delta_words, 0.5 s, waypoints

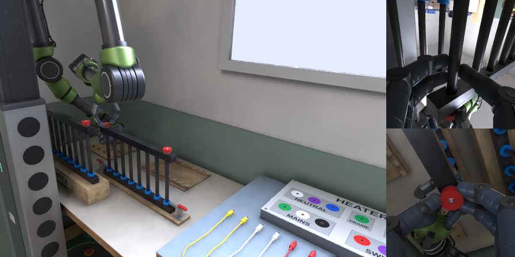R -337 370 1070, -1 100 0, -88 -1 -48, 17, tips 0 -18 144, 12 15 145, -12 16 146. L -341 444 1075, 2 0 -100, 100 0 2, 8, tips 0 16 145, 12 -9 146, -12 -9 146. Base. Camera 619, 1 34 94, 100 -3 0

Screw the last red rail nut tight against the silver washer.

R left 1 down 1 near 1 cw 14 close 14t500516494i500488496m500485495 L right 0 tipaway 0 close 8t500475487i500515494m500521489 B500500500
